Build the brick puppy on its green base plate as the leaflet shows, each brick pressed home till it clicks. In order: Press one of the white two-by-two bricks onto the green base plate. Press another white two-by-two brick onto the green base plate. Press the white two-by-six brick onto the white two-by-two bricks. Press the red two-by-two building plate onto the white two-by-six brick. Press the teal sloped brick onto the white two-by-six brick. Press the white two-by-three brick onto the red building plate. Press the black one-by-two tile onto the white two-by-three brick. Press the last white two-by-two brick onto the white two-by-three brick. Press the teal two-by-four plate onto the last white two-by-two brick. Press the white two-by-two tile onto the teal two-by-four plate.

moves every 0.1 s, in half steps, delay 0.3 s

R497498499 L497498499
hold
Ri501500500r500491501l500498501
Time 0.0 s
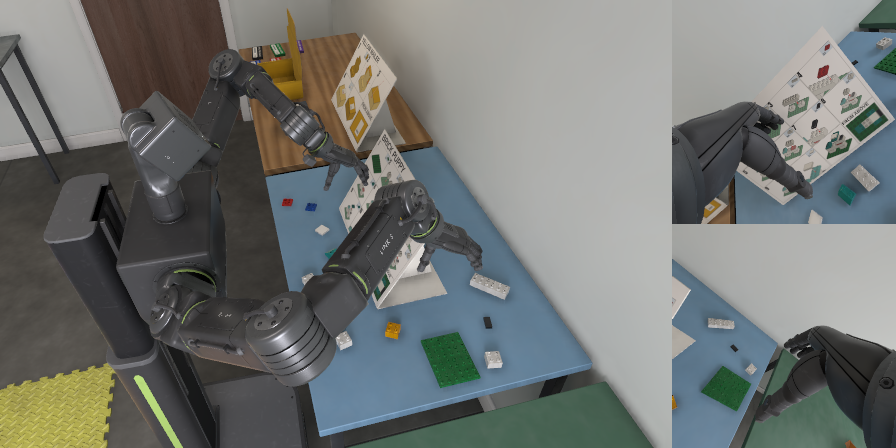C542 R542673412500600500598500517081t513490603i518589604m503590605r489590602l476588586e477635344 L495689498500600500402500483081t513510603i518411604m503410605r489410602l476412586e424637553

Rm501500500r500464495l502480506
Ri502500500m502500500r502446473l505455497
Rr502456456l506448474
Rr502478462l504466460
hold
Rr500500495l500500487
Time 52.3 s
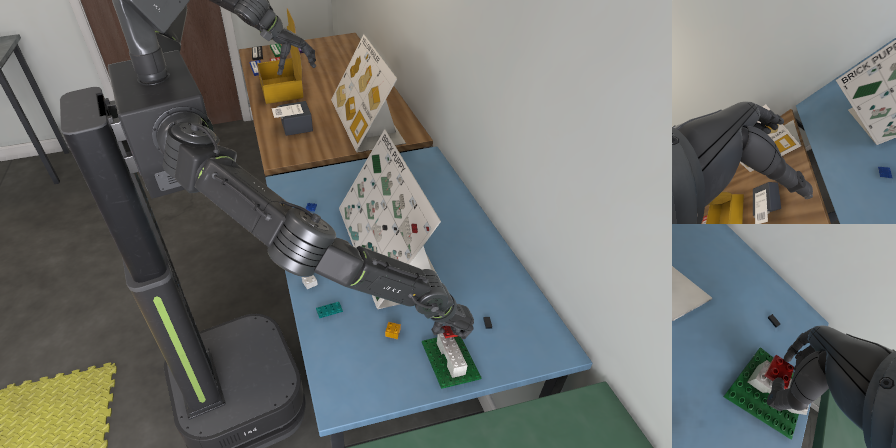C542 R551739419487599502597512522016t514519591i515558592m505537554r491536548l482534544e476647402 L463648581500600500409500460081t513510603i518411604m503410605r489410602l476412586e381596618

hold
hold
hold
hold
R497498503
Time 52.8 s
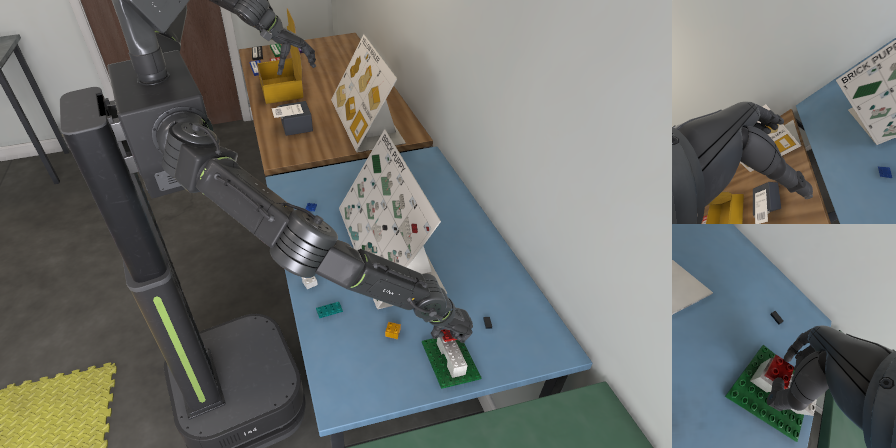C542 R551742419488599501597512522016t514519591i515558592m505537554r491536548l482534544e476649404 L463648581500600500409500460081t513510603i518411604m503410605r489410602l476412586e381596618

R495496504
R495496504
hold
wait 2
R496500500504502490500
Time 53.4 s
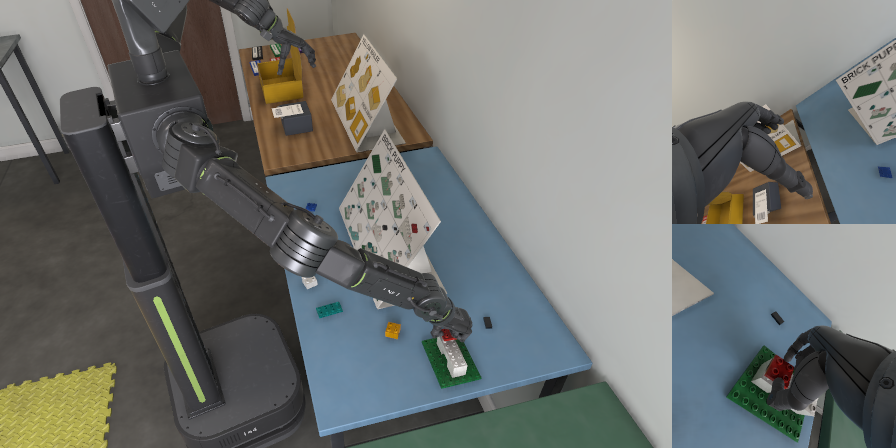C542 R551742420488599501597512522016t514519591i515558592m505537554r491536548l482534544e476649404 L463648581500600500409500460081t513510603i518411604m503410605r489410602l476412586e381596618

R493502499508504482500
R492500497508504482500
R493496499
R496498502
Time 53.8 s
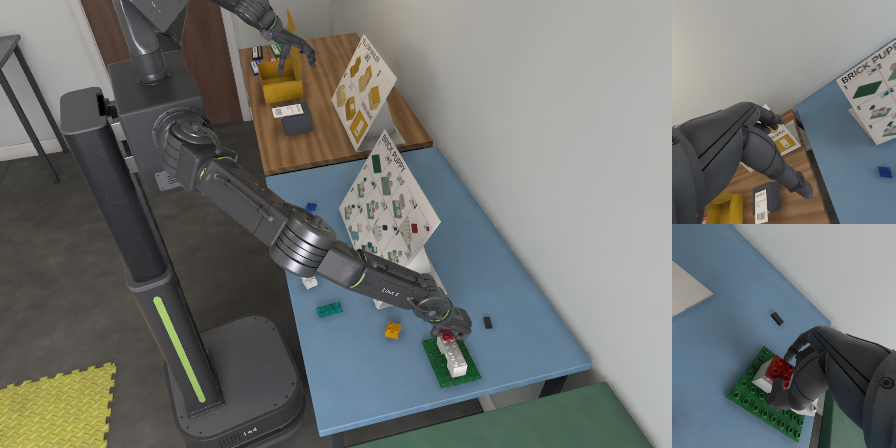C542 R551742420490599502597509522016t514519591i515558592m505537554r491536548l482534544e476649404 L463648581500600500409500460081t513510603i518411604m503410605r489410602l476412586e381596618

R498502501501500497500
R498506501
R498506501
hold
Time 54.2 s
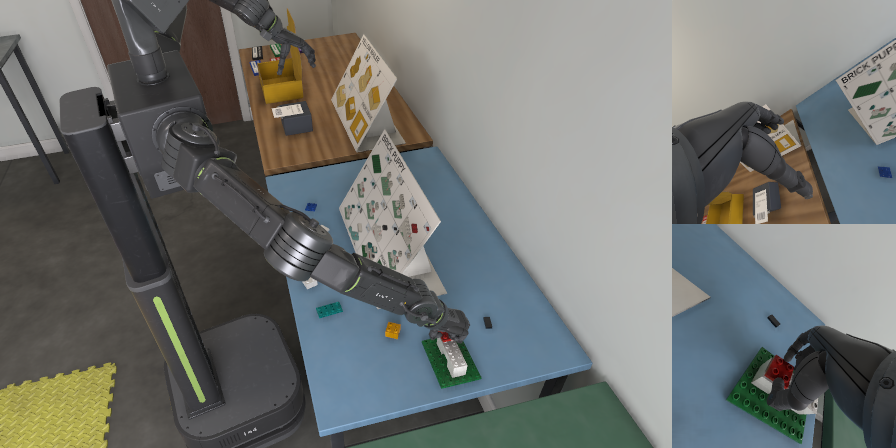C542 R550742419496600505598502520016t514519591i515558592m505537554r491536548l482534544e474649402 L463648581500600500409500460081t513510603i518411604m503410605r489410602l476412586e381596618

hold
hold
hold
R496502502t501507497i501491496
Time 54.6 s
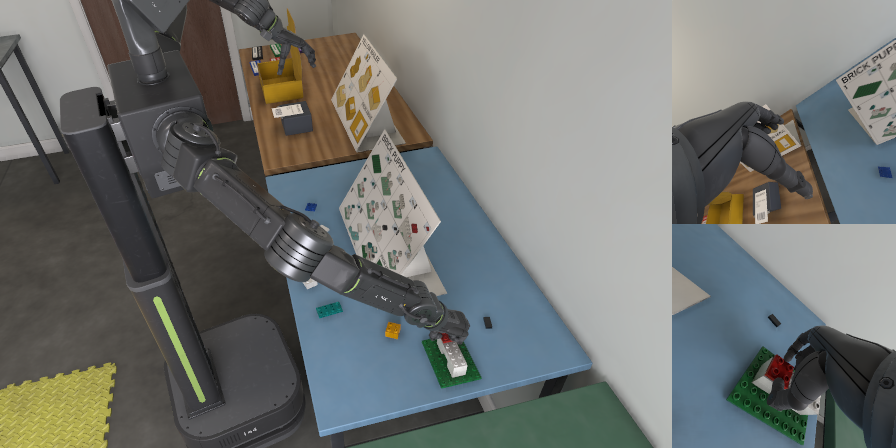C542 R550743419497600505598502520016t514519591i515558592m505537554r491536548l482534544e474650402 L463648581500600500409500460081t513510603i518411604m503410605r489410602l476412586e381596618

Rt502512496i502487494
R496506502t502513495i502486493
R496510502m500501499r500500499l500501499
R496516502
R496518502
R496518502
hold
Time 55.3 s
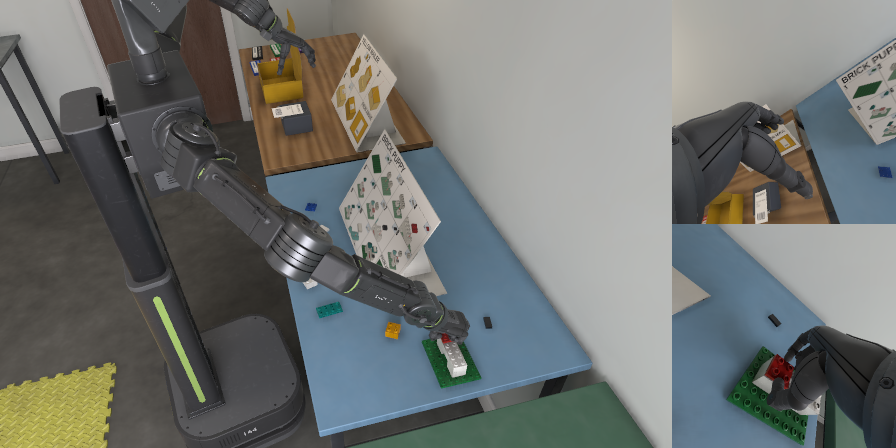C542 R550743419497600505598502520016t514519591i514558591m505537554r491536548l482535543e474650402 L463648581500600500409500460081t513510603i518411604m503410605r489410602l476412586e381596618

hold
hold
R497506499t501510497i502489496
R497502499t500503499i500496499
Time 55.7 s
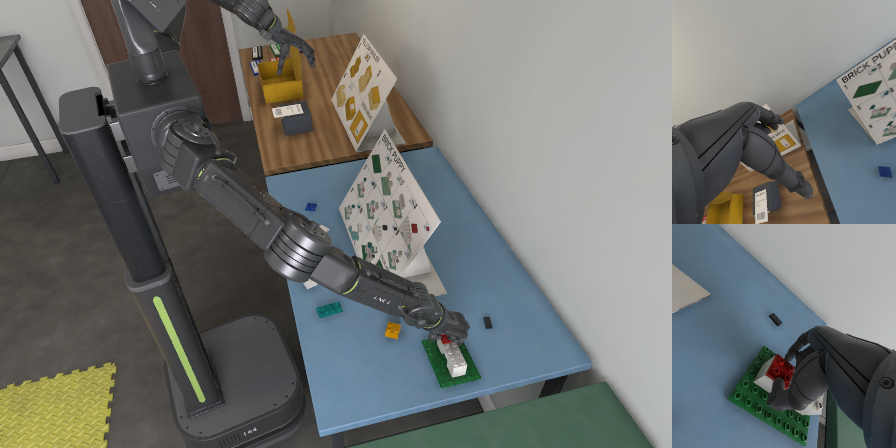C542 R550744420497600505598502520017t514519590i514559591m505538553r491536547l482535543e474651403 L463648581500600500408500460081t513510603i518411604m503410605r489410602l476412586e381596618

R497498499t500499500i500501500
Rt500498500
R498496501t500497500i500502500
R498494501t499497500i499503500
R496482502t499495500i499506500m500500501r500500501l500499501
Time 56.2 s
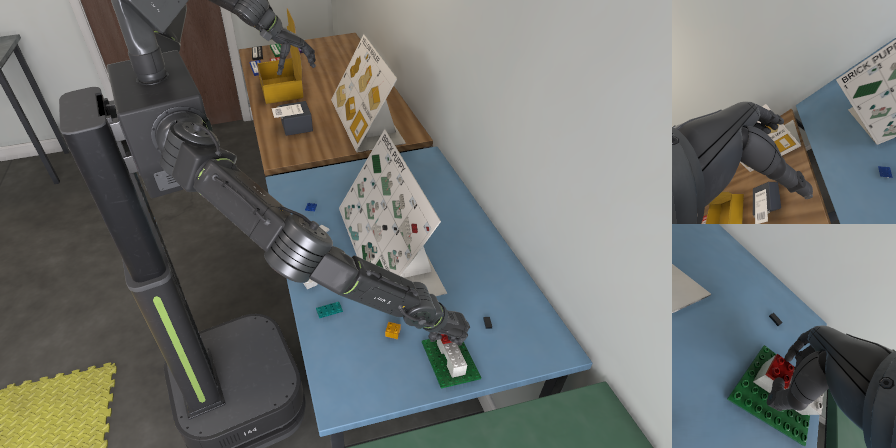C542 R550744419497600505598502521017t514519590i514559591m505538553r491536547l482535543e474651402 L463648581500600500409500460081t513510603i518411604m503410605r489410602l476412586e381596618

R496472502m500499504r500498503
R496460502494500496500i500504500m500500505r500499505l500498504
R496452502491500493500i500502501m500500505r500499503l500499503
R497452503491500493500m500500505r500500502l501499505
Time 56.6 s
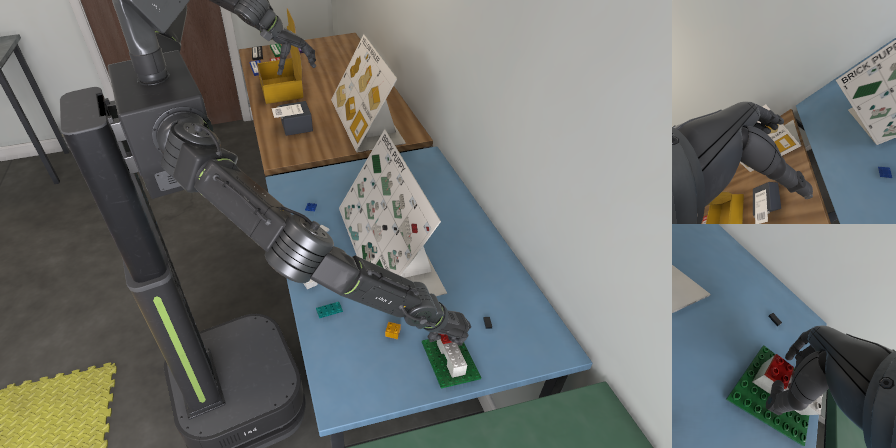C542 R550744419497600505598502520023t513515590i514562591m505538553r491536547l482535543e474650402 L463648581500600500409500460081t513510603i518411604m503410605r489410602l476412586e381596618

R496458502m500499504r500500502
R497472503m500499503l501499503
R496484502r500500502l500500502
Rr500500502
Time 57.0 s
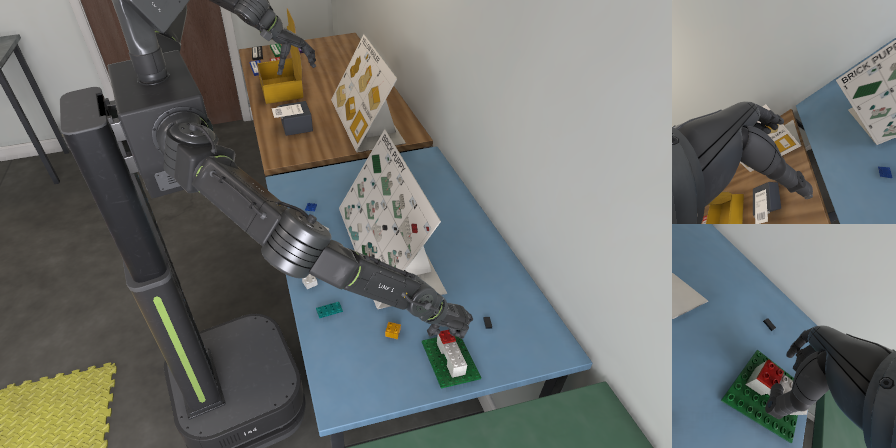C542 R550737419499600501598500520027t513512590i513566591m505538559r492534551l482533547e473645400 L463648581500600500409500460081t513510603i518411604m503410605r489410602l476412586e381596618

hold
hold
Rr500500501
Rt501498503i500503504m500500504
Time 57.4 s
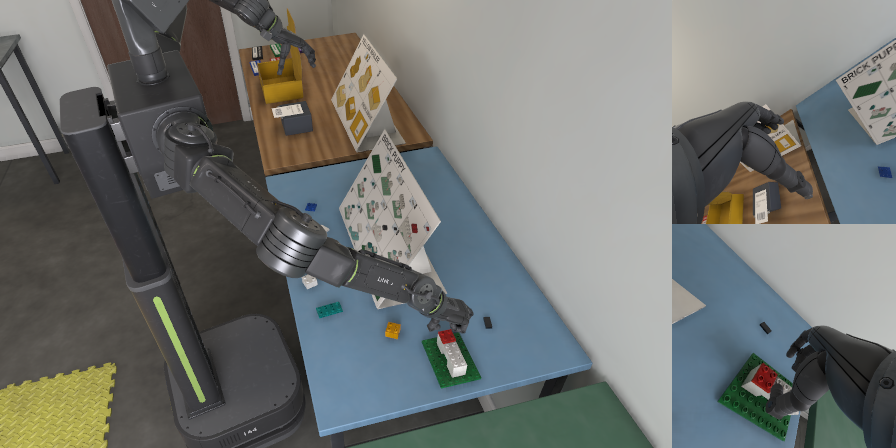C542 R550734419500600500598500520027t513512590i513566592m505537562r492534554l482533550e472643398 L463648581500600500409500460081t513510603i518411604m503410605r489410602l476412586e381596618

Rt502493510i501510511m499504519
Rt500486513i503517513m499522537
Rt499481510i505518508m499544538
Rt499484504i505509503m500545524
Ri504504500m502533507
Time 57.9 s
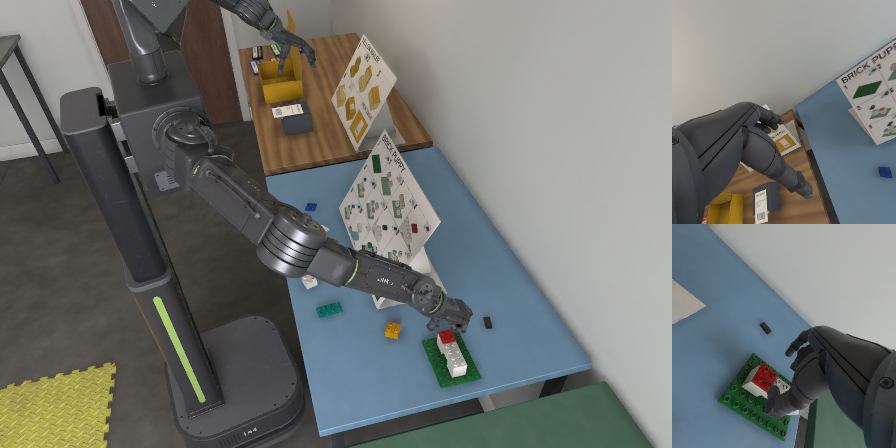C542 R550734419500600500598500520035t514508597i514574600m505537574r492534555l482533550e472643398 L463648581500600500409500460081t513510603i518411604m503410605r489410602l476412586e381596618

Rt500497499i502502500m501516500
hold
R496498502500498500500t499502501i500497501m500497500
R494498500500484500500t499507501i500491501m500489500
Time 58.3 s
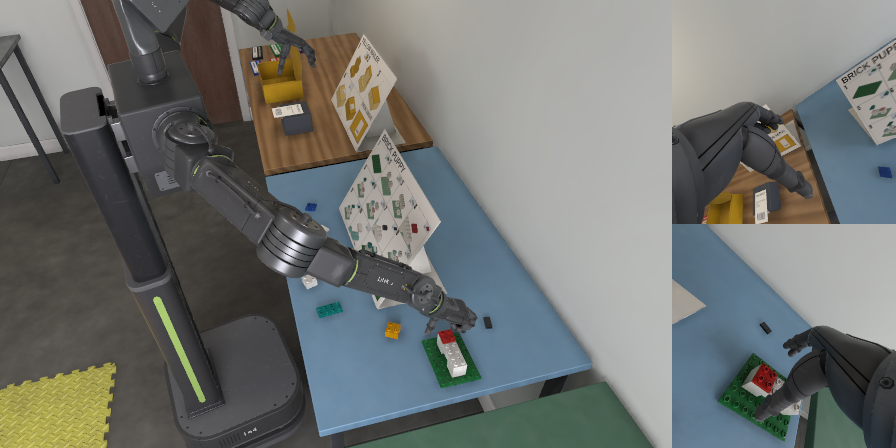C542 R550734420500600500598500520081t513490603i519588605m505585606r492534555l482533550e472643398 L463648581500600500409500460081t513510603i518411604m503410605r489410602l476412586e381596618

R488498503500466500500t500513501i500486501m500489500
R481494506500448500500m500489500
R471492508500434500500i500491500m500495500
R460486514502420499500i500496500m500495500
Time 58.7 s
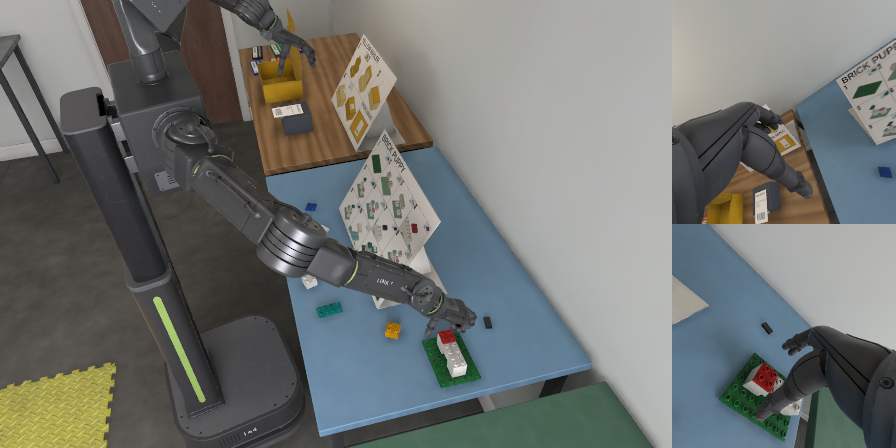C542 R550734420500600500597500524076t512493604i519582606m505581606r492534555l482533550e472643398 L463648581500600500409500460081t513510603i518411604m503410605r489410602l476412586e381596618

R447482519503410497500t499503498i500497500m500496500
R438480527503402497500t499498500
R428480531504398498500t500506500i500494499m500494499r500500499l500500498
R422482536502394499500t500501500i500501500m500499500r500499500l501500500
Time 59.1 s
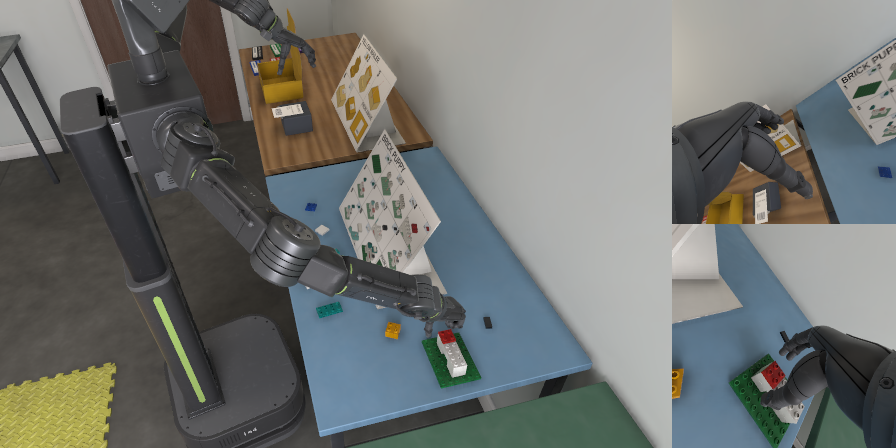C542 R545733421499600499582502556056t513504605i519572606m505573605r492534555l482533550e469645396 L463648581500600500408500460081t513510603i518411604m503410605r489410602l476412586e381596618

R415482541503394501500t500508500i500499500m500497500r500500499l501500499
R408484546503394501500t500501500i500502500m500502500r500500501l500500501
R403484552501396502500
R400486558501396502500
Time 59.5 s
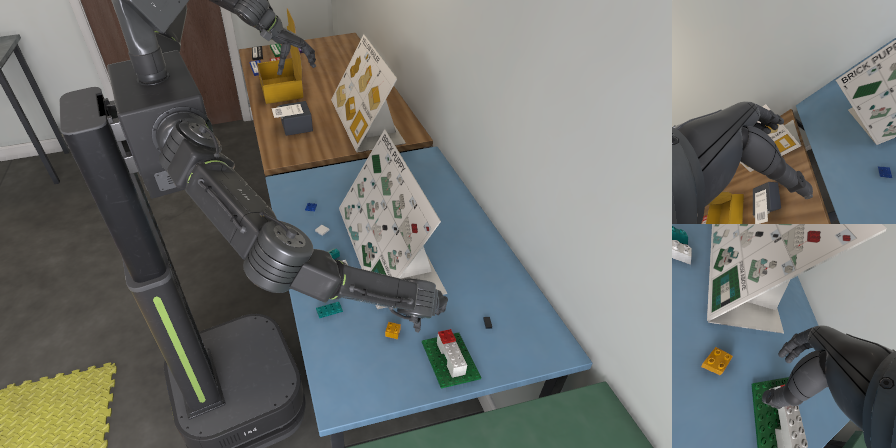C542 R535731425500600499541500591050t513507605i520569605m505569605r492534555l482533550e467647394 L463648581500600500409500460081t513510603i518411604m503410605r489410602l476412586e381596618

R396488564501396502500
R396488568501394502500
R396490574498394501500e519500516
R397492583498394501500e527504524
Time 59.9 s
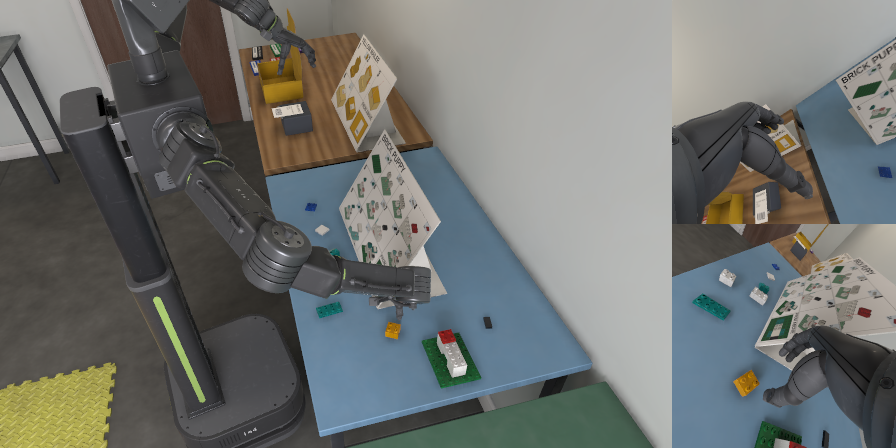C542 R520729434501600500485500599049t513508605i519570605m505570605r492534556l482533550e466646393 L463648581500600500409500460081t513510603i518411604m503410605r489410602l476412586e381596618

R400496588498396501500
R404500593498396501500
R411504599498396501500e553528561
R419508604498396501500e567522581
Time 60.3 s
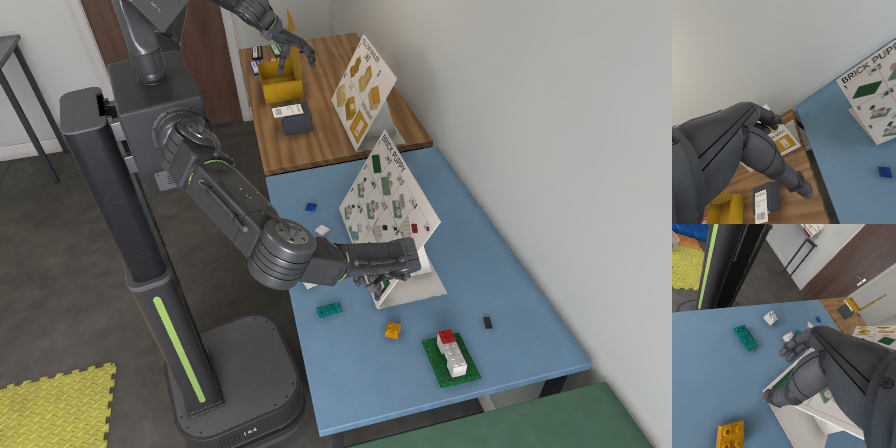C542 R504727446501600501434500575050t513508605i519570605m505570605r492534556l482533550e468646395 L463648581500600500409500460081t513510603i518411604m503410605r489410602l476412586e381596618

R430512610500394500500e585510608
R441518615500396500500e594498637
R453524618500396500500e598482667
R464528620498396501500e588478695
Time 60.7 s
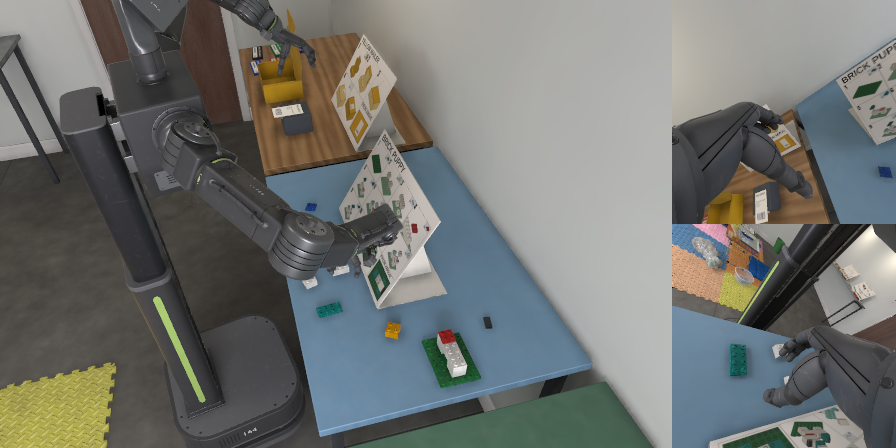C542 R490729462500600500404500528050t513508605i520570605m505570605r492534556l482533550e475650403 L463648581500600500409500460081t513510603i518411604m503410605r489410602l476412586e381596618

R476536622497398499500e569478718
R485542618499404498500e542488720
R495548610499412498500e515500701
R498548591501430497500e496508666
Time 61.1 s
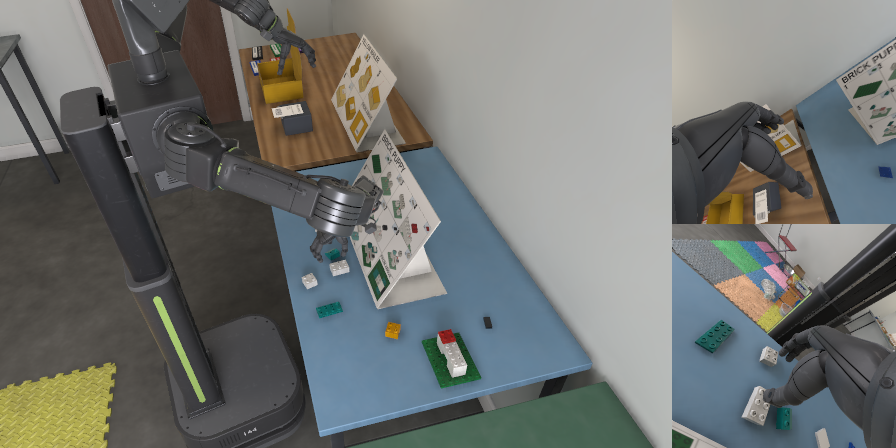C542 R483733481499600501404499472050t513508605i520570605m505570605r492534556l482533550e490649427 L463648581500600500409500460081t513510603i518411604m503410605r489410602l476412586e381596618

R500546565501452497500e487514622
R501536539501472497500
R500522517502486499500
hold
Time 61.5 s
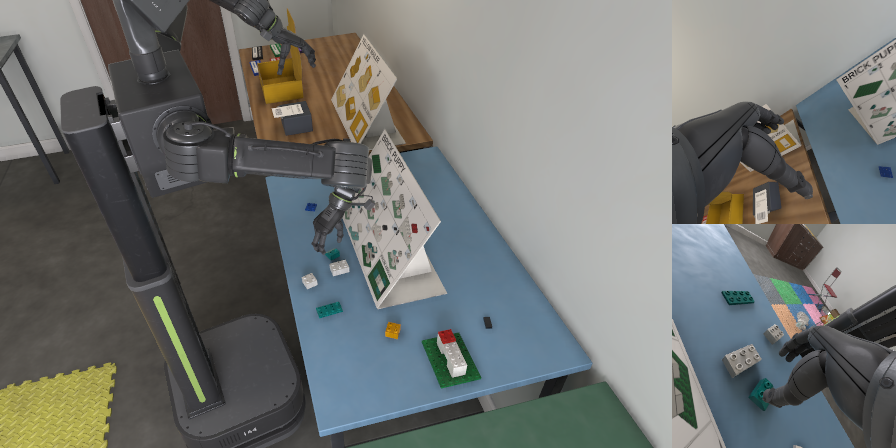C542 R482741498499600500427499432050t513508605i520570605m505570605r492534556l482533550e495648459 L463648582500600500409500460081t513510603i518411604m503410605r489410602l476412586e381596618

hold
hold
hold
hold
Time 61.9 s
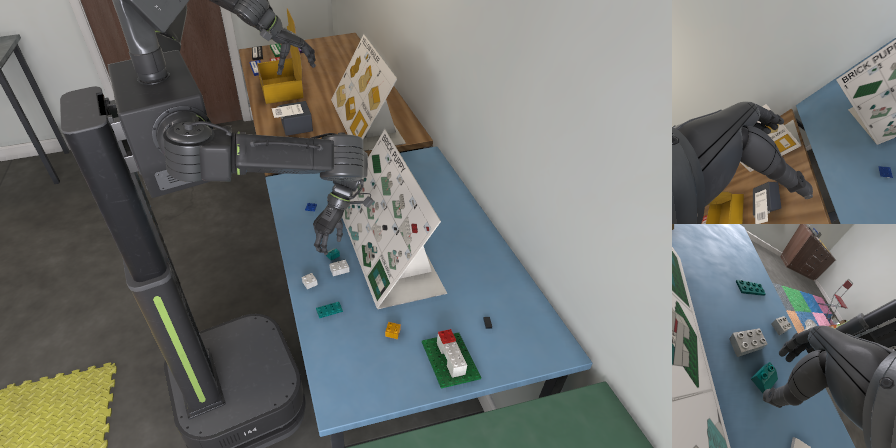C542 R482744501500600500433500426050t513508605i520570605m505570605r492534556l482533550e493650468 L463648582500600500408500460081t513510603i518411604m503410605r489410602l476412586e381596618

hold
R498500496
R500502494
hold
R500500496
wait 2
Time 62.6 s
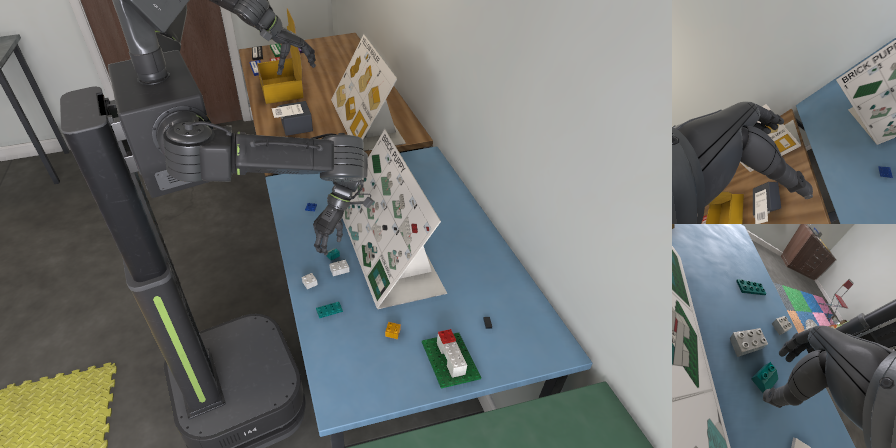C542 R482745501500600500433500426050t513508605i520570605m505570605r492534556l482533550e493650468 L463648582500600500409500460081t513510603i518411604m503410605r489410602l476412586e381596618

R498514501
R498528501t500502500i500498500m500498500
R498536501t500505500i500497500r500500499
R500532500t500501500r500500499
R499524498t500504500i500495500m500495500r500499500
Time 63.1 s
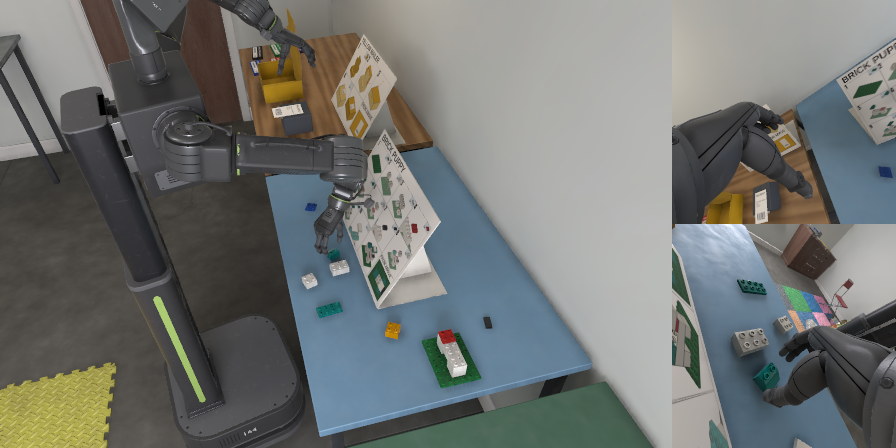C542 R483746501500600500433500426050t513508605i520570605m505570605r492534556l482533550e493650468 L463648582500600500409500460081t513510603i518411604m503410605r489410602l476412586e381596618

R499516498t500504500i500495500r500500501
Ri500495500m500495500
Rt500504500i500495500m500495500
Rt500505500i500495500m500495500
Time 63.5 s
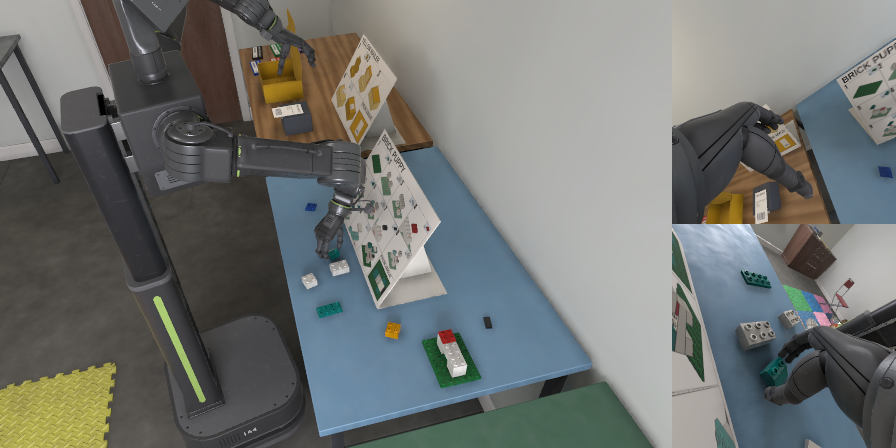C542 R483750501500600500433500426044t513511605i519567605m505568605r492534555l482533550e492655469 L463648582500600500409500460081t513510603i518411604m503410605r489410602l476412586e381596618

Ri500495500m500495500r500500499
Rt500500499i501500500m500495500
R499496498m500495500
R499478492500510500500i500501500m500495500
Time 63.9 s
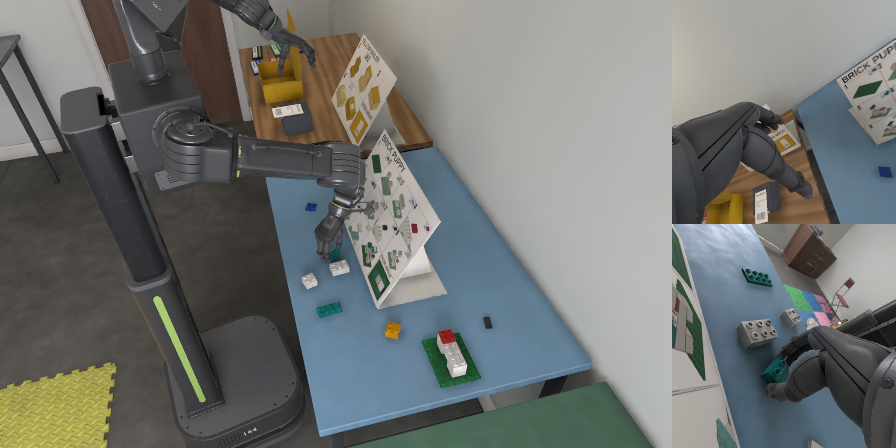C542 R483752501500600500433500426032t513516605i520560605m505560605r492534556l482533550e491656470 L463648582500600500409500460081t513510603i518411604m503410605r489410602l476412586e381596618

R499460481500526500500t500506499i499497499m500498499
R501450459500550500500t501519496i499491498m500495497r500500498l501500498e522460426
R503452438500572500500t502529492i499486497m500490495e521458397
R506460420500590500500t503530490i499486496m500487494r500500497e514460369
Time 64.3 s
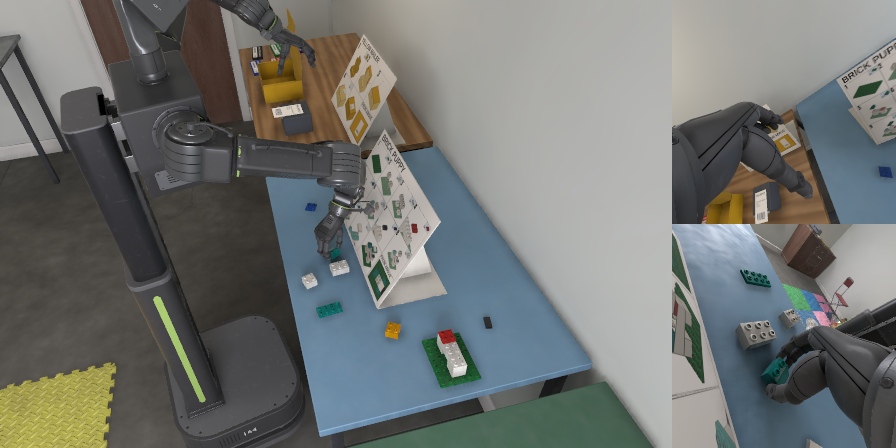C542 R483750501500600500431500427031t513515604i520561605m505556606r492534555l482533550e492655469 L463648582500600500409500460081t513510603i518411604m503410605r489410602l476412586e381596618

R510470407500598500500i498485496m499486494l501500498e501474353
R512476402501602502500m499485494r500500498e483488334
R517482398501604502500r500500498l500500498
R521486397501604502500r500500498l500500498
